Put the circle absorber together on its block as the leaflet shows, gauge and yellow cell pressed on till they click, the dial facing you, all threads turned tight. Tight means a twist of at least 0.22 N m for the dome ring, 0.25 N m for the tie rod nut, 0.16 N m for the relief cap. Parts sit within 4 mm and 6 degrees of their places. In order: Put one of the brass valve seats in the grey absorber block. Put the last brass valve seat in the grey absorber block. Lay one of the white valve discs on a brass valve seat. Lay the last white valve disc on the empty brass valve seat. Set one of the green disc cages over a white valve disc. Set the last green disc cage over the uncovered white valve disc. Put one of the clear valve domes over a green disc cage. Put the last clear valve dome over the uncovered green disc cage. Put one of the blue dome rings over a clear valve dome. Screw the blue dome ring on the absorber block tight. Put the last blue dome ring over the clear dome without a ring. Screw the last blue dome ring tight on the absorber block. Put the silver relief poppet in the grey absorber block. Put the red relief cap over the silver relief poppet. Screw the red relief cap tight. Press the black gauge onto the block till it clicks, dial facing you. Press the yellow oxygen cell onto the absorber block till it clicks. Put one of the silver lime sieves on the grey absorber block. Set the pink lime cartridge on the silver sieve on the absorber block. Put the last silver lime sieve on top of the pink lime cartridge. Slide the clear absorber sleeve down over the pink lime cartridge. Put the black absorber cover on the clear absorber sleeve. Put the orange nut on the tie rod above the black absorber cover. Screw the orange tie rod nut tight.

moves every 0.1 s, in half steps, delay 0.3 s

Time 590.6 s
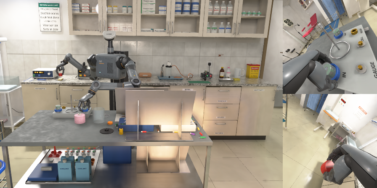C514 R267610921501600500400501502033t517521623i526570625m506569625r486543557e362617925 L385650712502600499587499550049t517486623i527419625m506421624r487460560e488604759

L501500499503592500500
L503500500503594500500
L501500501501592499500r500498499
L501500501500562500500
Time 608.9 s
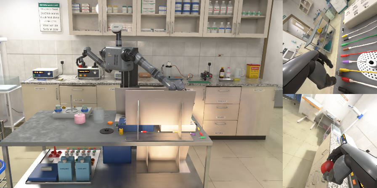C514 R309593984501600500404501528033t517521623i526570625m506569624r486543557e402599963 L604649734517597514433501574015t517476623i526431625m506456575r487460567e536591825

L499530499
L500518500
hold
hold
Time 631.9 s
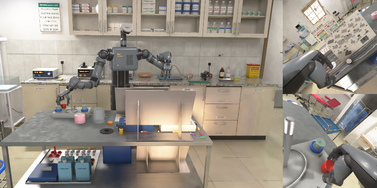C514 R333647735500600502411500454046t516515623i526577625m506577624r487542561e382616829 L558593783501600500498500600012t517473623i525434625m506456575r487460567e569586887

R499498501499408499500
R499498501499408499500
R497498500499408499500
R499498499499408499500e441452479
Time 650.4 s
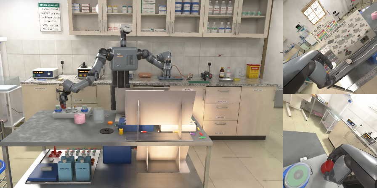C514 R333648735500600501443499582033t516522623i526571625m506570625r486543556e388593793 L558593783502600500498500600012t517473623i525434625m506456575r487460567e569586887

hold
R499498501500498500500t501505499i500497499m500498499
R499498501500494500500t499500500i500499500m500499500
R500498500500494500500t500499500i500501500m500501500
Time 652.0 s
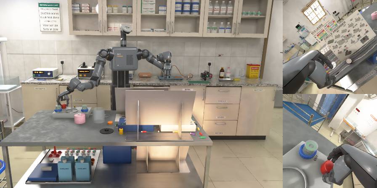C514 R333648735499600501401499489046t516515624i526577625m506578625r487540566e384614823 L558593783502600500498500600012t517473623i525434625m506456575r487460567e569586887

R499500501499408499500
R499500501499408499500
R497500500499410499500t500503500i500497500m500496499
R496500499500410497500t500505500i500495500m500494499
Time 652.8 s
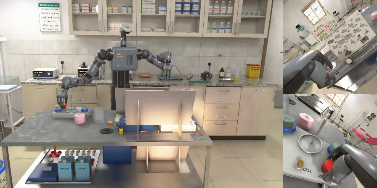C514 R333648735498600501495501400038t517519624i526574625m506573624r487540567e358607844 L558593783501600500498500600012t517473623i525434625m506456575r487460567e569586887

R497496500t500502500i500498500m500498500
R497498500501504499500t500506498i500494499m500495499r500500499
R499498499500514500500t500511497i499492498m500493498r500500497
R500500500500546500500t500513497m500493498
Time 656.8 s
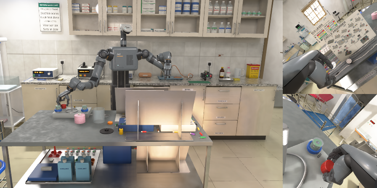C514 R333648735499600501409500458037t516520623i526574625m506573625r487540567e380615830 L558593783501600500498500600012t517473623i525434625m506456575r487460567e569586887

R500500497499486499500t501504499i500496499m500498499r500500499
R501500499499504499500t501509498i499493498m500497498r500500497
R501500499499514499500i500494499
R501500499500544500500m500497499r500500497e522504473
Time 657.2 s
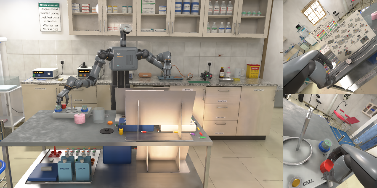C514 R332648735499600501433500426035t517521623i526574625m506571625r487540566e373615838 L557593783502600500498500600012t517473623i525434625m506456575r487460567e569586887

R501498499500574500500t502510498i500494499m500496499r500500497
R500498497500590500500t502511498i499493499r500500497
R501500496500588500500r500500497
R501498496500554503500t503512498i499492499m500495499r500500497
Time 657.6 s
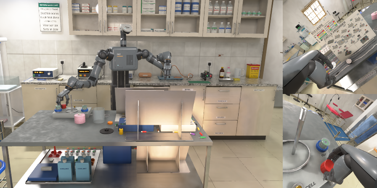C514 R333648735500600501414500449033t516522623i526573625m506571624r487540562e378616833 L557593783502600500498500600012t517473623i525434625m506456575r487460567e569586887

R500498497501520501500
Rr500501498
hold
R500498497499502501500t504516497i499491498m500494498r500501499
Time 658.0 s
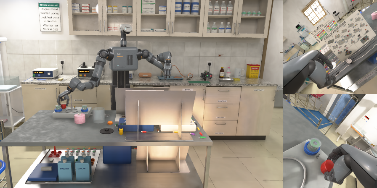C514 R333648735500600501401500488033t515522623i526572625m506570624r487540559e384614823 L558593783502600500498500600012t517473623i525434625m506456575r487460567e569586887

R500498497499512501500t505526493i499486497m500489497r500501499
R500500497500522500500t505530491i499484496m500487496r500501499
R500500497500524500500t505531490i499482495m500486495
R497498497500524500500m500486495
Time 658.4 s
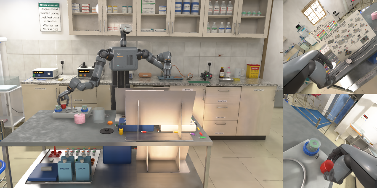C514 R333648735499600501400499492032t516523623i526572625m506570624r487542557e385614822 L558593783502600500498500600012t517473623i525434625m506456575r487460567e569586887

R499498499500516500500t507531490
hold
hold
R500498497500512500500
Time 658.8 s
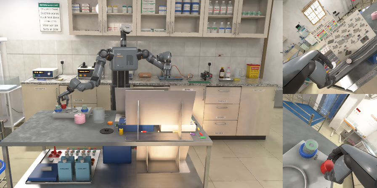C514 R333648735499600501400499507031t514523623i526571625m506569624r486542557e386612818 L558593783502600500498500600012t517473623i525434625m506456575r487460567e569586887

R500500497500522500500
R500500497500526500500
R499498499500526500500
R499498499500516500500
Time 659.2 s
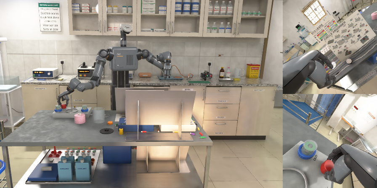C514 R333648735500600501401500515031t514523623i526571625m506569624r486542557e387611816 L558593783502600500498500600012t517473623i525434625m506456575r487460567e569586887

Rt509532490r500501500
hold
hold
R499500499499512501500t510532489
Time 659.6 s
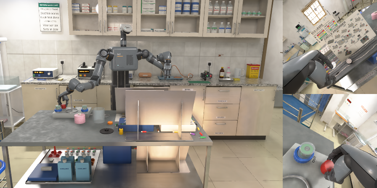C514 R333648735500600501404500526031t514523623i526571625m506569624r486543557e388610812 L558593783502600500498500600012t517473623i525434625m506456575r487460567e569586887

R499500499500524500500
R499498499500526500500
R499500499500524500500
R499498499500516500500
R499498499500508500500
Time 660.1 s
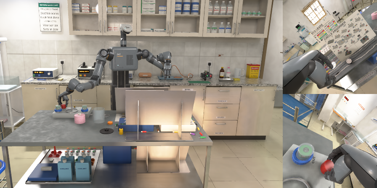C514 R333648735500600501407500536031t514523623i526571625m506569624r486543557e389608809 L558593783502600500498500600012t517473623i525434625m506456575r487460567e569586887

hold
Rt511532489
R499500499500504500500
R497500497500514500500
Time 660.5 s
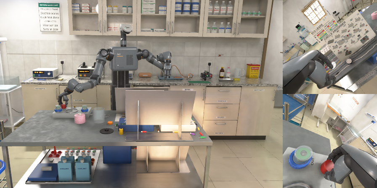C514 R333648735500600501410500544031t514523623i526571625m506569624r486543557e389606807 L558593783502600500498500600012t517473623i525434625m506456575r487460567e569586887

R497498497499522501500
R497500497500526503500
R497500497501526501500
R499498499500518500500
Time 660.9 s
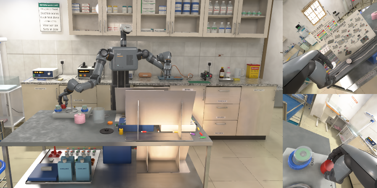C514 R333648735500600501413500549031t514523623i526571625m506569624r486543557e389605805 L558593783502600500498500600012t517473623i525434625m506456575r487460567e569586887

Rt515532489
hold
hold
Rt508517496i499491498m500492497
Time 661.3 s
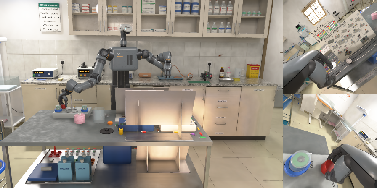C514 R333648735500600501420499560031t512523623i526571625m506570625r486543557e389602802 L558593783502600500498500600012t517473623i525434625m506456575r487460567e569586887

Rt499500500i500499500m500499500
Rt500499500i500501500m500501500
Rt501499500i500502500m500502500
Rt502499500i500502500m500502500
Rt501498500i500503500m500502500
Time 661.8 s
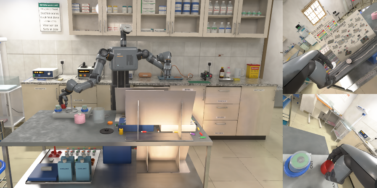C514 R333648735499600501420499560034t510521623i526572625m506571625r486543557e389602802 L558593783502600500498500600012t517473623i525434625m506456575r487460567e569586887

Rt503492500i501507500m500507500r500498504
Rt504494500i501506500r500498506
Rt504497500i500502500m500504499r500498507
Rr500499505
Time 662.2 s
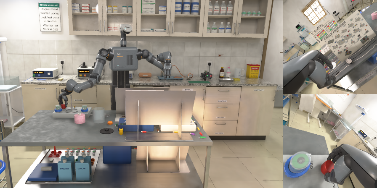C514 R333648735499600501421499561041t512518623i526576625m506575625r486543558e389602801 L558593783502600500498500600012t517473623i525434625m506456575r487460567e569586887

R500490500m500499500r500499504
R500474500t501501500
R504464504500494500500
R514464512500482500500
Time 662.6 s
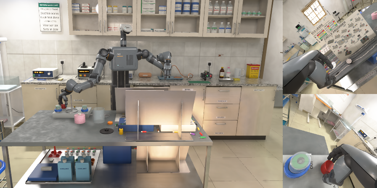C514 R333647735500600501421499561047t516515623i526578625m506578624r487540565e389602801 L558593783502600500498500600012t517473623i525434625m506456575r487460567e569586887

R531472523500470500500
R550482537501458499500e515554575
R564490549501448499500e517558595
R574496556500446500500e521552602
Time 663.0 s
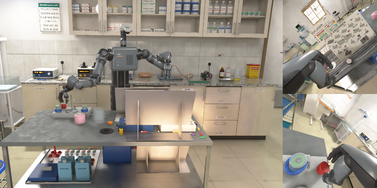C514 R336640737499600500414499550046t516516623i526578625m506578625r487540566e391607807 L558593783502600500498500600012t517473623i525434625m506456575r487460567e569586887

R577498556500448500500
R577500556501448499500
R577500556501446499500
R577500556500448500500e504514605
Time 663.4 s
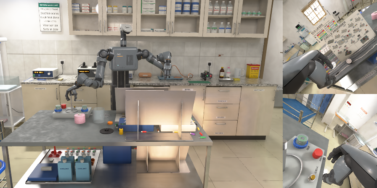C514 R352638749499600500401499512046t517516623i526578625m506578625r487540566e395618829 L558593783502600500498500600012t517473623i525434625m506456575r487460567e569586887

R569498550500454500500e475504594
R556498543501460499500e451494576
R536500526501472499500e454492547
R515502510e476496518
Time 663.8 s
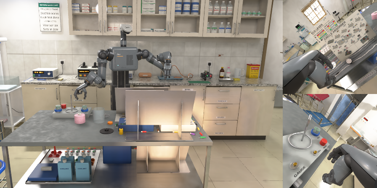C514 R369638761499600500404499473046t517516623i526578625m506578625r487540566e395621852 L558593783501600500498500600012t517473623i525434625m506456575r487460567e569586887

R503502500501498499500e493498501
hold
hold
hold
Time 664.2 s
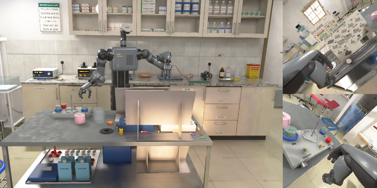C514 R373638764499600501408499461046t517516623i526578625m506578625r487540566e389620858 L558593783502600500498500600012t517473623i525434625m506456575r487460567e569586887

hold
R497502500
hold
hold
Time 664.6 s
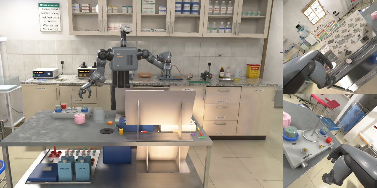C514 R373638764499600501408500461046t517516623i526578625m506578625r487540566e389620858 L558593783502600500498500600012t517473623i525434625m506456575r487460567e569586887

hold
B500500503
B500500514
B500500529
R504498499 L503500503 B500500545
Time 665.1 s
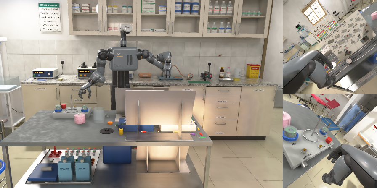C514 R373638764499600501408500461046t517516623i526578625m506578625r487540566e389620858 L558593783502600500498500600012t517473623i525434625m506456575r487460567e569586887

R506498500 B500500556
B500500565
R501500501 L503500503 B500500569
R500500500 B500500571
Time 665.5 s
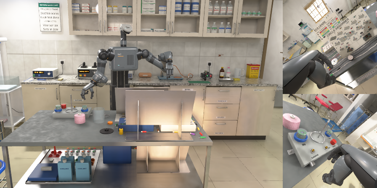C514 R386638757499600501412500453046t517516623i526578625m506578625r487540566e393620851 L567593794502600500488500599012t517473623i525434625m506456575r487460567e568586902

B500500570
B500500566
B500500558
L499500499 B500500547
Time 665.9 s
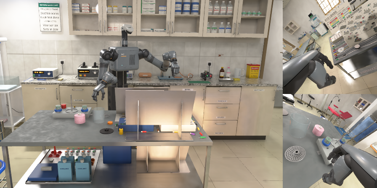C514 R414638747499600501424500435046t517516623i526578625m506578625r487540566e401620840 L584593822502600500467500595012t517473623i525434625m506456575r487460567e562586927

B500500534
R496500499 L497498497 B500500519
hold
R496502499 L499500496
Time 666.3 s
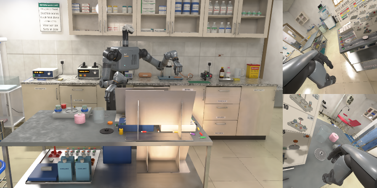C514 R438638743499600500436500423046t517516623i526578625m506578625r487540566e409620833 L593593846501600500452500588012t517473623i525434625m506456575r487460567e554586944

L499500496
R500500500
hold
hold
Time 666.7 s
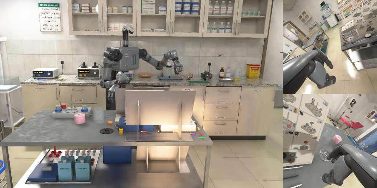C514 R440638743499600500438500422046t517516623i526578625m506578625r487540566e409620833 L593593848501600500450500587012t517473623i525434625m506456575r487460567e553586945

R533504502500484500500t500499500m500501500e479496484
R568508501500466500500t500498500i500501500m500502500e473494473
R586510503500456500500e489496472
R599510504500452500500t500498500i500502500m500502500e505500473
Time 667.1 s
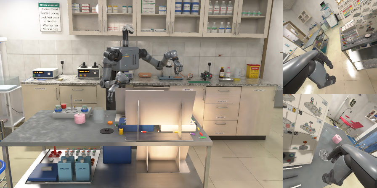C514 R441638743499600500438500421046t517516623i526578625m506578625r487540566e407620832 L593593848501600500451500587012t517473623i525434625m506456575r487460567e554586944

R603510506500452500500e512500472
R605510504501452499500t500498500i500502500m500502500
R603510503501452499500i500502500
R605510504500450497500t500498500i500502500m500502500
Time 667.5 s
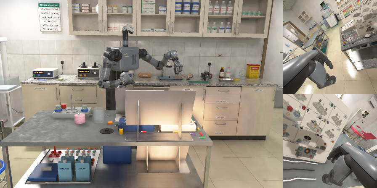C514 R461641744498600500468499405050t516514623i527579625m506580625r487540566e407620825 L593593848502600501450500587012t517473623i525434625m506456575r487460567e554586944

R602508504500452497500
R602508504500452497500t500498500i500502500m500502500
R605510504499450499500
R603510503499450499500t500498500i500502500m500502500
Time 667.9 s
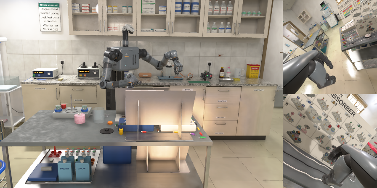C514 R484643745498600500505500400054t516512623i527582625m506582625r487540566e413619817 L593593848502600501450500587012t517473623i525434625m506456575r487460567e554586944

R603510503500450497500e536486451
R605512504501448499500t501498500i500502500m500502500
R602514504501446499500
R599514504500446497500t500498500i500502500m500502500
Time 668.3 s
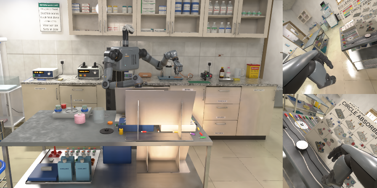C514 R507646745498600500541500409057t516510623i527583625m506584625r487540566e421617807 L593593848502600500450500587012t517473623i525434625m506456575r487460567e554586944

R583516503500448497500
R565516501500452497500
R535510499500470497500
R511502500
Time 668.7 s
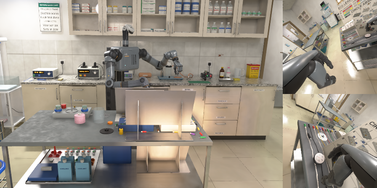C514 R529649746498600500574501432061t517508623i527585625m506586625r487540566e431612797 L593593848502600501450500587012t517473623i525434625m506456575r487460567e554586944

hold
hold
R500500500
hold
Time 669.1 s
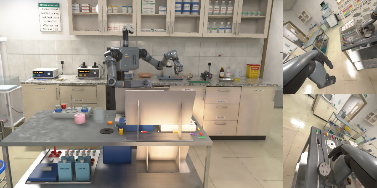C514 R535651746499600500585501447062t517508623i527586625m506586625r487540566e433611795 L593593848501600501450500587012t517473623i525434625m506456575r487460567e554586944

R501502499
R503502500
R501500501
hold
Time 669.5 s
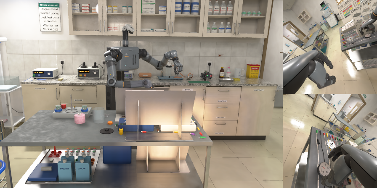C514 R535651746499600500584501446062t517508623i527586625m506586625r487540566e433611795 L593593848501600501450500587012t517473623i525434625m506456575r487460567e554586944

hold
hold
R499518499
R497534500
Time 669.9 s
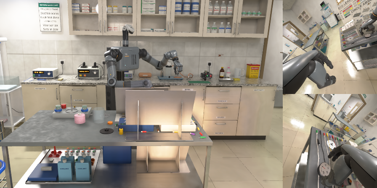C514 R535651746499600500584501446062t517508623i527586625m506586625r487540566e434611795 L593593848501600500450500587012t517473623i525434625m506456575r487460567e554586944

R497538500
R500534500
R500520500
hold
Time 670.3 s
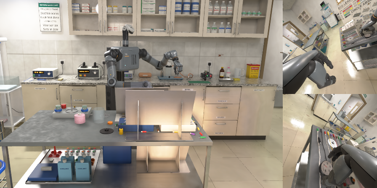C514 R535657746499600500584501446062t517508623i527586625m506586625r487540566e433611796 L593593848501600501450500587012t517473623i525434625m506456575r487460567e554586944

hold
Rt500504500i500497500m500497500
Rt500506500i500495500m500495500
Rt500506500m500495500
Rt500505500i500495500m500495500
